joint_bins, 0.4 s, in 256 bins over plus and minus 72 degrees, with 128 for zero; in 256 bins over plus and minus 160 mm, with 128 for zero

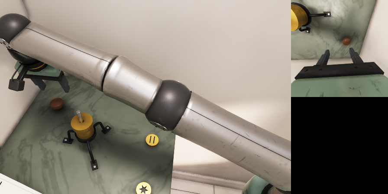R joints 8 67 -26 20 13 91 69, 746 -202 1005, 1 -21 -98, 100 6 0, 66. Torso joints 494. Camera 405 208 1492, 9 -65 -75, -99 -17 2

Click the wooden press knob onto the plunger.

132 131 137 137 126 102 68 152 128
